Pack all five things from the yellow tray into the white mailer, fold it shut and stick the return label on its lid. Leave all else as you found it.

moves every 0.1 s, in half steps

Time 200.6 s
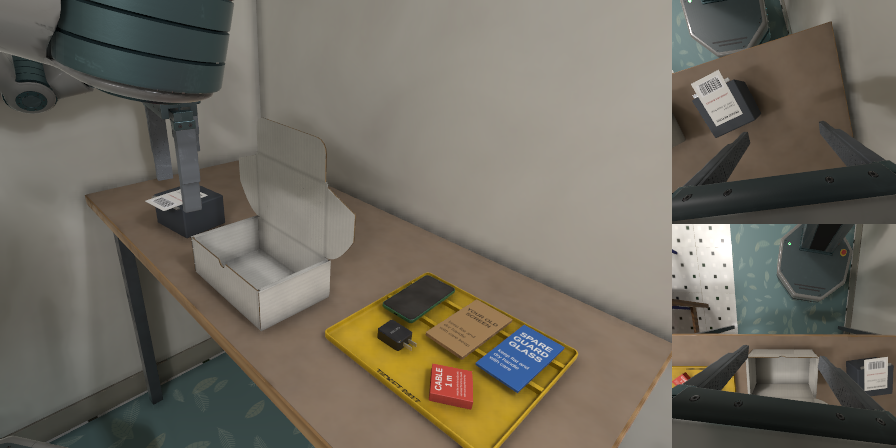C527 R446567408500600500443500582128e474501328 L410585527500600500443500582128e333548504

R499502498 L499500498
B500497502
B499489508
B498479517
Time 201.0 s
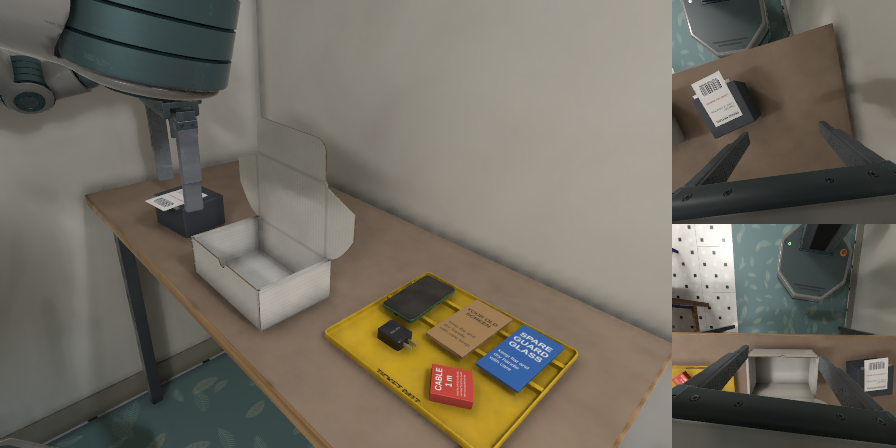C527 R446568408500600499442500581128e476501328 L408586526500600500441500581128e333548502

B497468525
B497459532
R500500496 B496450539
B496444545
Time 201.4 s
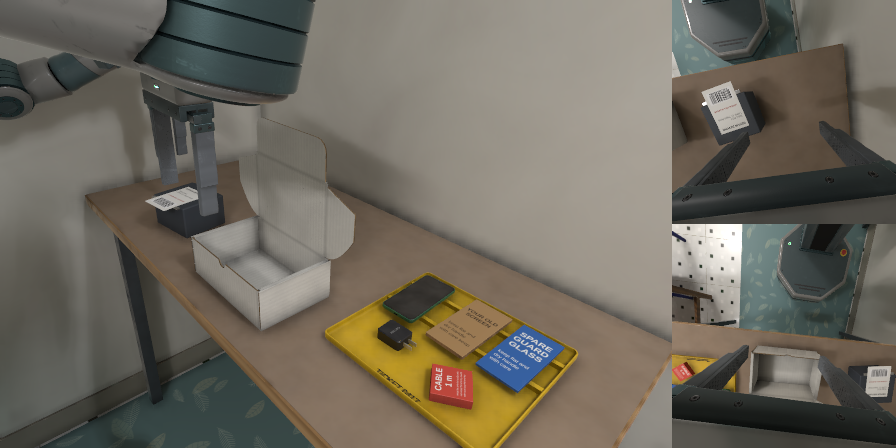C527 R452567404500600500434500575128e488501328 L402585517500600500433500575128e329548488

B496438549
B497435551
B497433553
B496432554
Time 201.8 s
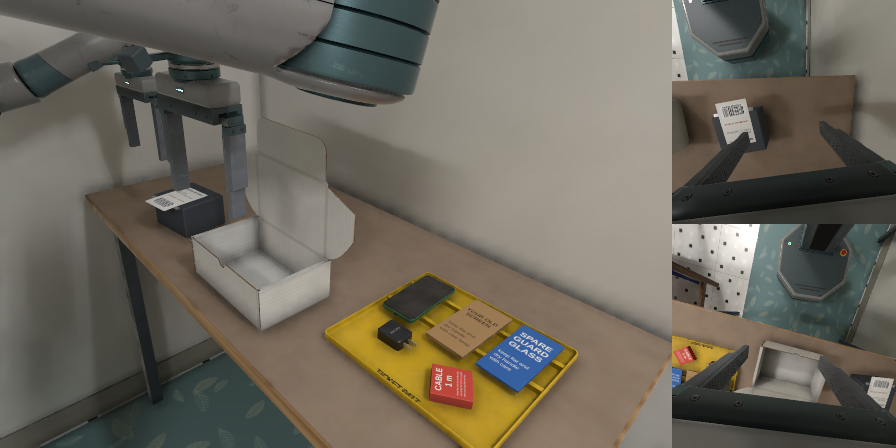C527 R460567400500600500423500563128e507501331 L393585505500600500423500563128e326548465

B496434552
B496438549
B496443546
B497449541
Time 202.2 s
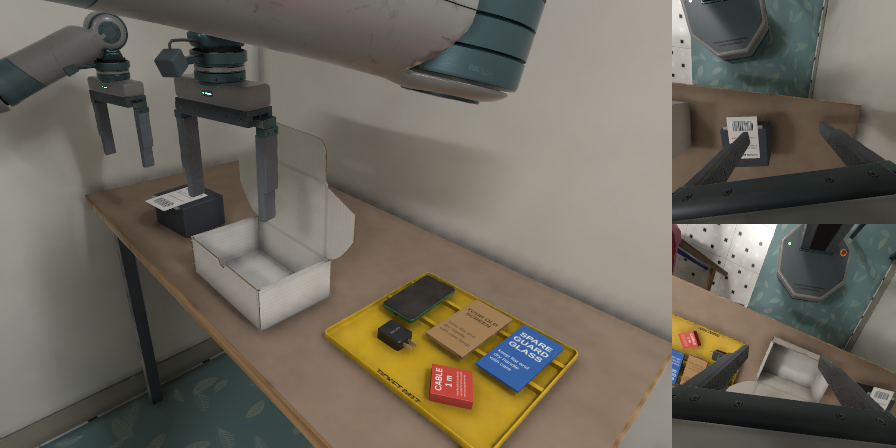C527 R469567398500600500414500552128e526501337 L387585491500600500414500551128e327548442

B497457534
B497466527
B498476519
B499486510
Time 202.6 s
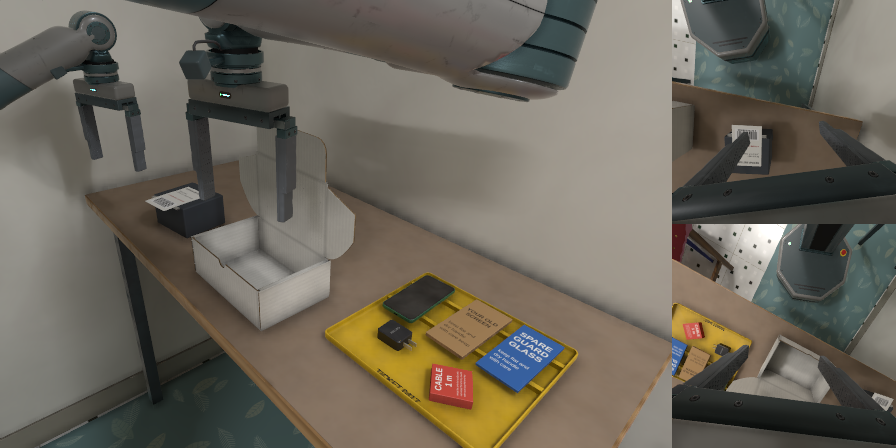C527 R474567397500600500411500545128e536501341 L385585484500600500411500545128e329548429

hold
hold
hold
hold
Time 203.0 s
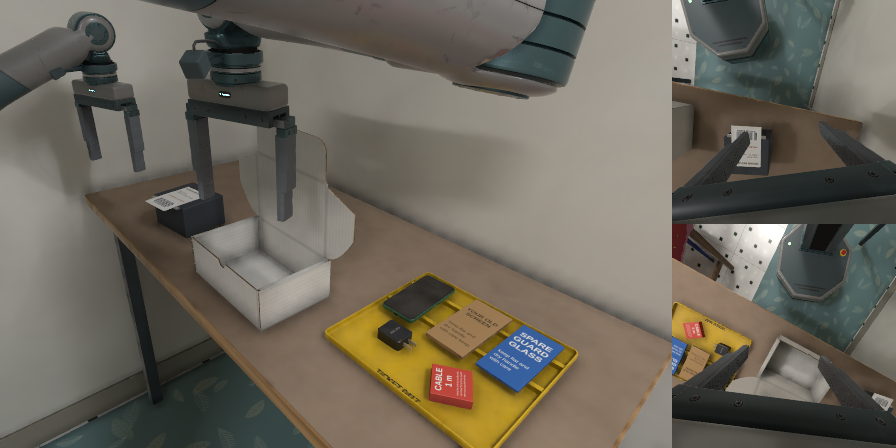C527 R473567397500600500411500545128e537501341 L385585484500600500411500545128e329548428

hold
R520506496500502500460
R545512495500504500460
R576520492500508500473
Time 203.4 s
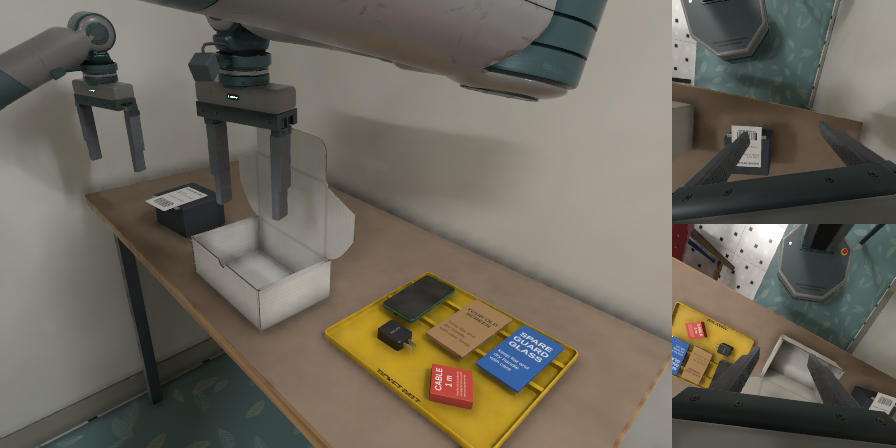C527 R477568397500600500411500546088e538501339 L385585484500600500411500545128e329548428

R600526490500512500500
R618532489502514499500
R627534489502514499500
R632534490502514499500
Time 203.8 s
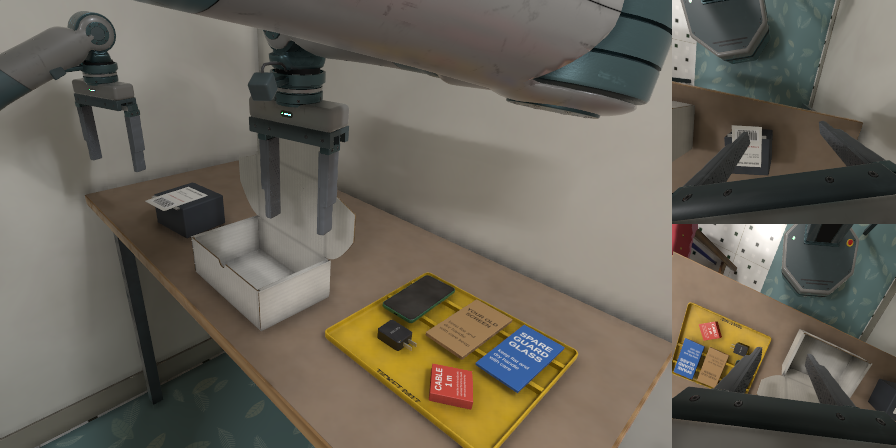C527 R495573396500600500415500552080e543501328 L385585484500600500411500545128e329548428

R633532492502514499500
R634532494502514499500
R634530494502514499500
R636530497501516497500
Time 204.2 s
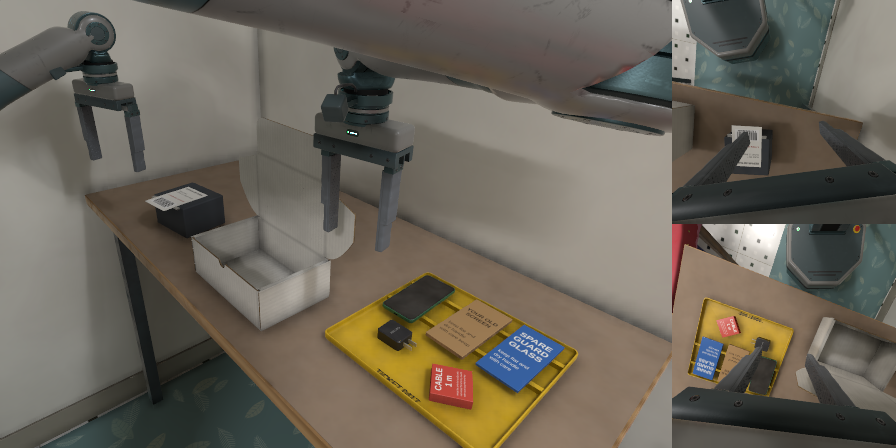C527 R516578395499600500419499559080e546501317 L385585484500600500411500545128e329548428

R633528501499516498500
R634528506499516498500
R634528510502516499500
R635528512502516499500
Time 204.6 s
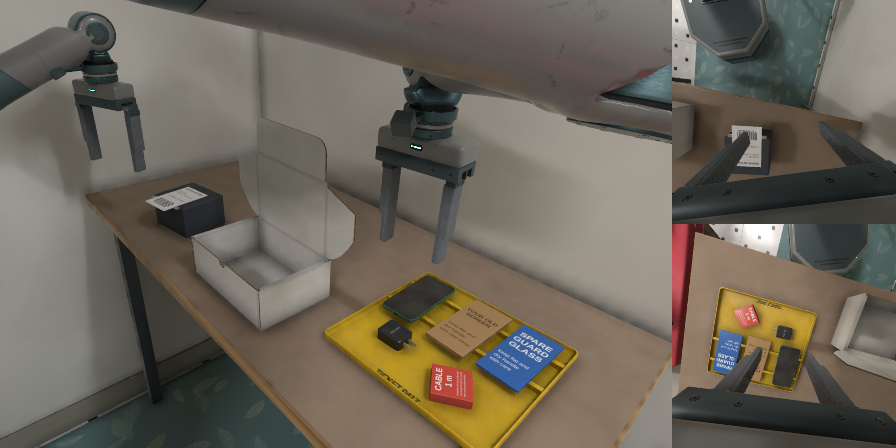C527 R538582397499600500424500566080e547501314 L385585484500600500411500545128e329548428

R633526513501516497500
R626524512501516497500
R616522511501516497500
R595518511501514497500
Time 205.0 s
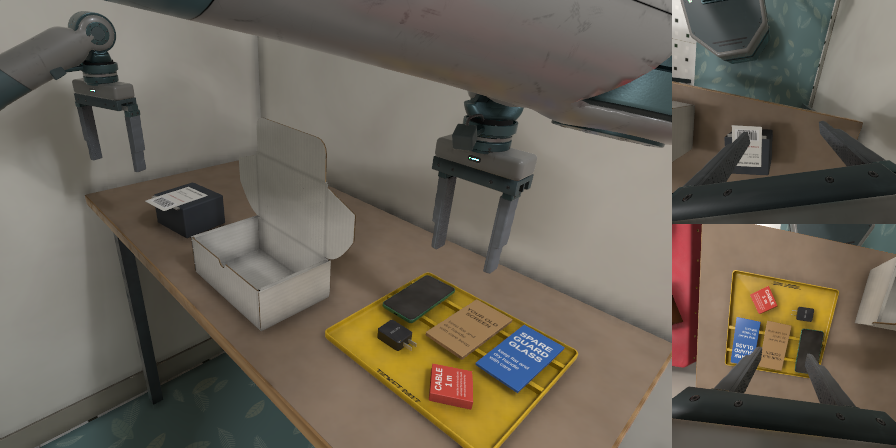C527 R558586399499600500430500572080e546502316 L385585484500600500411500545128e329548428

R574514509501510497500
R544508505
hold
R507500501
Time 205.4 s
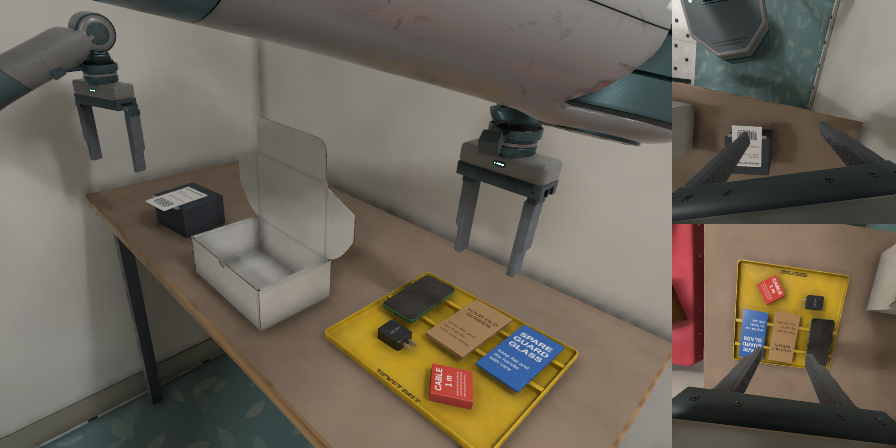C527 R565588400500600500433500574080e545503319 L385585484500600500411500545128e329548428

hold
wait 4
R496500497
hold
hold
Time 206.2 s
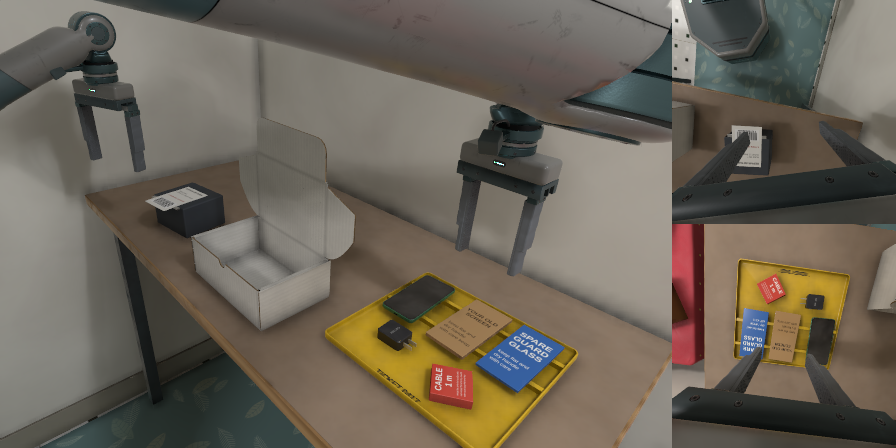C527 R565587400500600500433500574080e545503319 L385585484500600500411500545128e329548428

hold
R484516511
R467534527500498500500
R446556546500496500500e479524553
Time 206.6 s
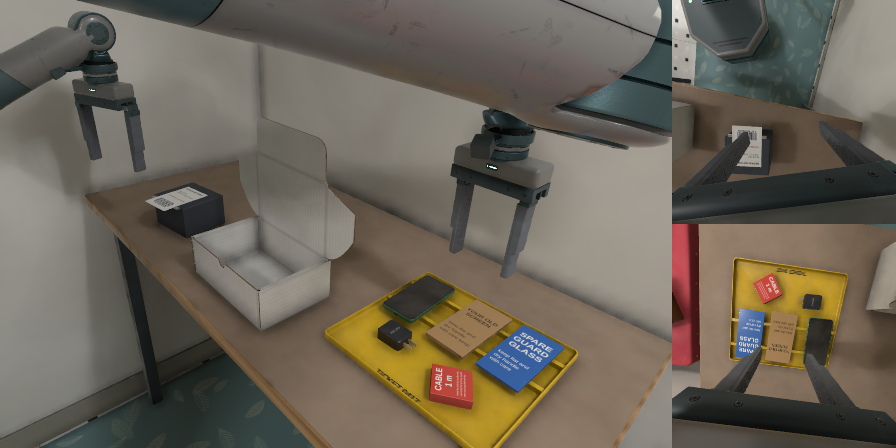C527 R563590402500600500433500574080e544504320 L385585484500600500411500545128e329548428

R433572560500494500500
R423580568500494500500
R422580566502494499500
R433570556502494499500
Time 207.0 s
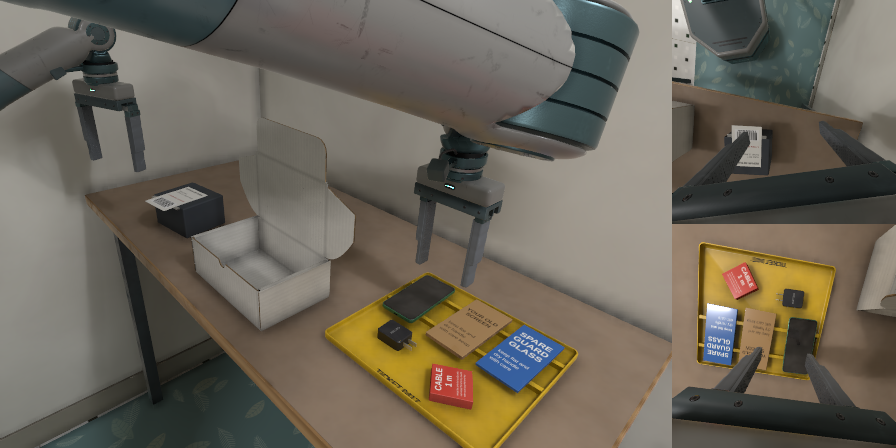C527 R551603412500600500430500572080e539510331 L385585484500600500411500545128e329548428

R446554544
R466534526
R482518512
hold
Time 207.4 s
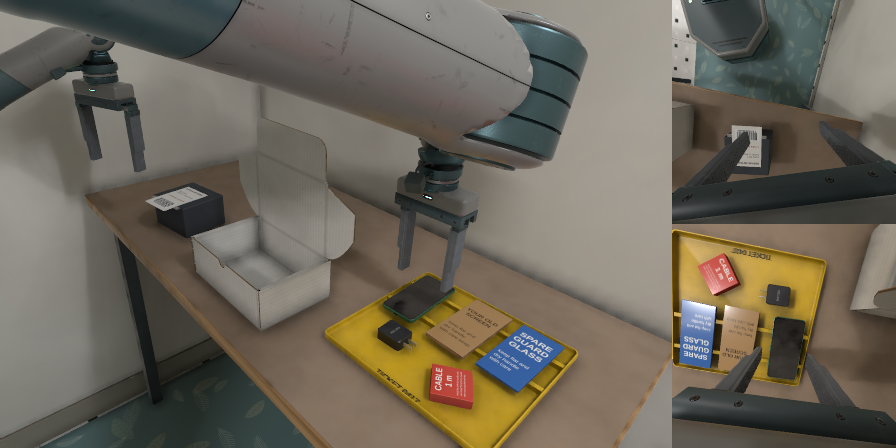C527 R546608417500600500429500571080e535514337 L385585484500600500411500545128e329548428

hold
hold
R497520502
R497538504
R497550502
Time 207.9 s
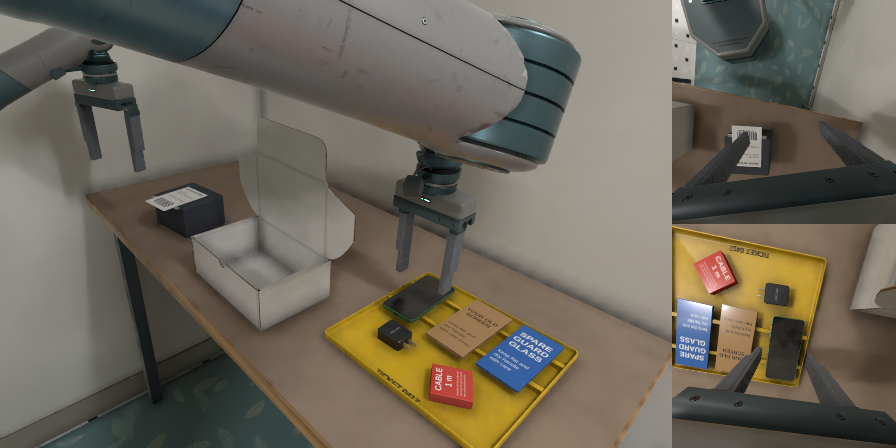C527 R546610417500600500429500571080e534515338 L385585484500600500411500545128e329548428

R498550501
R499546498
R497540499
R499528498500500500500
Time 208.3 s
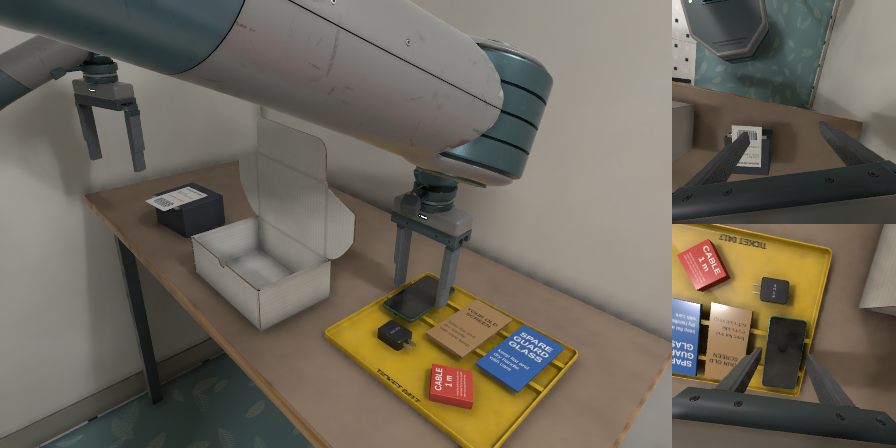C527 R546618418500600500429500571080e531519340 L385585484500600500411500545128e329548428

hold
hold
hold
R499500498
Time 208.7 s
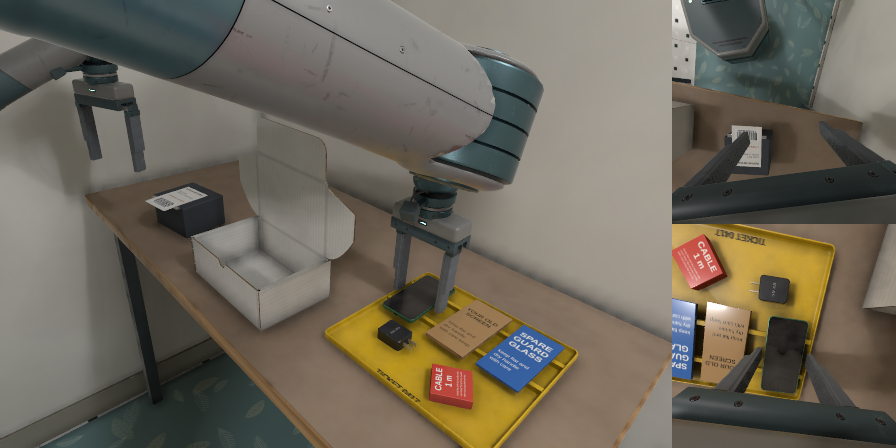C527 R546620418500600500429500571080e530520340 L385585484500600500411500545128e329548428

R499500498500500500460
R499500498500500500460
R499500498500500500460
R499500498500500500490
R499500498500500500490
R499500498500500500490
R499494498
R499480498
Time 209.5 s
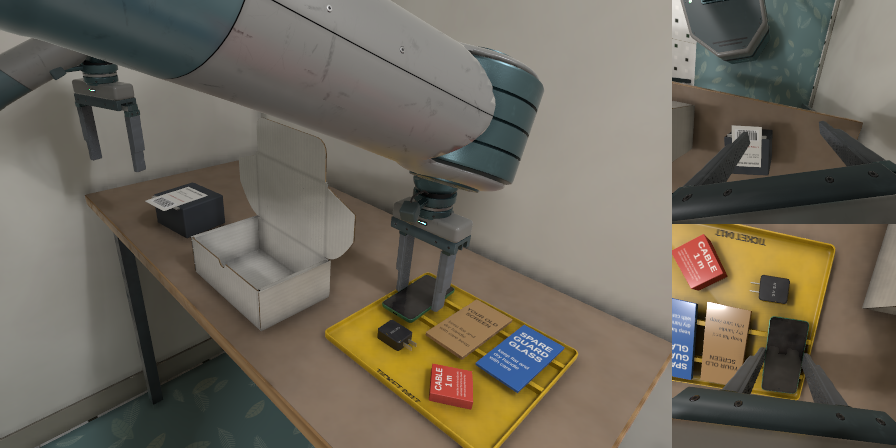C527 R546620417500600500429500571067e531520340 L385585484500600500411500545128e329548428

R500464500
R500450500
R499444498
R499446498
